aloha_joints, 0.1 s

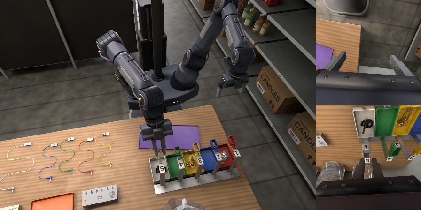R joints -19 28 -3 73 -29 57 23, 618 -161 193, 50 0 -87, 2 100 1, 18. L joints -13 4 -7 99 -20 80 11, 388 255 155, 0 0 -100, 0 100 0, 110. Torso joints 344. Camera 980 -253 937, -61 15 -78, 26 97 -2
[-0.232, 0.075, -0.116, 1.727, -0.345, 1.394, 0.187, 1.00, -0.324, 0.484, -0.057, 1.274, -0.500, 0.992, 0.401, 0.17, 0.344]

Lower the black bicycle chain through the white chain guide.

[-0.232, 0.075, -0.116, 1.727, -0.345, 1.394, 0.187, 1.00, -0.329, 0.484, -0.058, 1.269, -0.502, 1.007, 0.401, 0.37, 0.344]
